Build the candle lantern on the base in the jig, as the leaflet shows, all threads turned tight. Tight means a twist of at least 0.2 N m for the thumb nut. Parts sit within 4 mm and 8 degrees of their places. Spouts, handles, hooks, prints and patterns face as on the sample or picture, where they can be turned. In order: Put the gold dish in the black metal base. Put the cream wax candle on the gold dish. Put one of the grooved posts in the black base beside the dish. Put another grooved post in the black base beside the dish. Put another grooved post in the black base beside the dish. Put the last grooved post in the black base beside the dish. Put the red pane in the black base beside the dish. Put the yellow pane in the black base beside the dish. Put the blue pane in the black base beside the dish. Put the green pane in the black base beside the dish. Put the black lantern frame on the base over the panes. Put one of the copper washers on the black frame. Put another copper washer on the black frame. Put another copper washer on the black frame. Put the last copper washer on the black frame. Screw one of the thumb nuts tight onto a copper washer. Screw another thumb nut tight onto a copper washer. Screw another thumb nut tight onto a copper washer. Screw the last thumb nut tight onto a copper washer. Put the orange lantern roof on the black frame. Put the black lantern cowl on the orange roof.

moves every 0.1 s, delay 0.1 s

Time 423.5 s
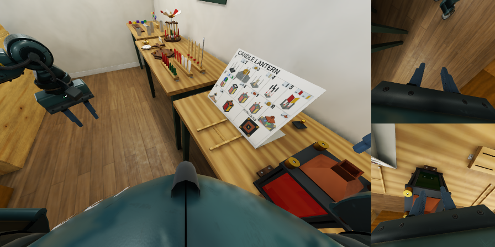C549 R615570287492599489583500444036e627506219 L418581324500600499430500428040e373535264 E500549

R543515539515463493500
R539509545515466496500
R536506548514469498500
R530510551512475499500
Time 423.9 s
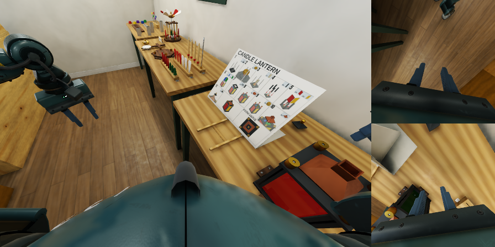C549 R631576301501600505599500488036e632515224 L418581324500600499430500428040e373535264 E500549

R524516552509483501500
R520523551505491501500
R517528548
R512533546
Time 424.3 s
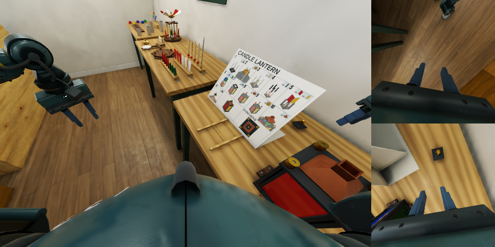C549 R644584326496599517599501516036e637535240 L418581324500600499430500428040e373535264 E500549

R508535545501501499500
R505536543
R504534541
R503527534
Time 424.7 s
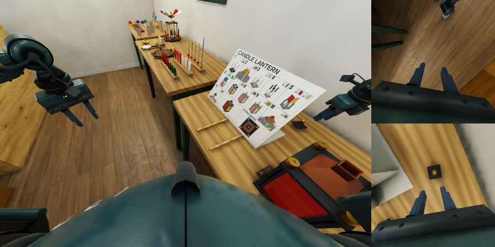C549 R647600344496599517599501516036e631557261 L418581324500600499430500428040e373535264 E500549

R502519524
R501510513
hold
R500500500500500499500
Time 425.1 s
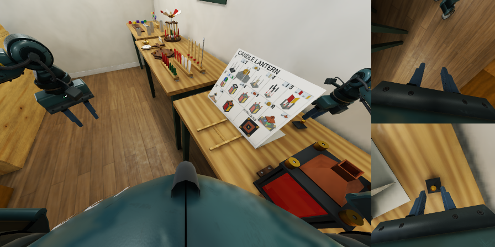C549 R648607352497598517599500516036e625561273 L418581324500600499430500428040e373535264 E500549

hold
R500501501
R500509503500502499500
R499518504500503499500
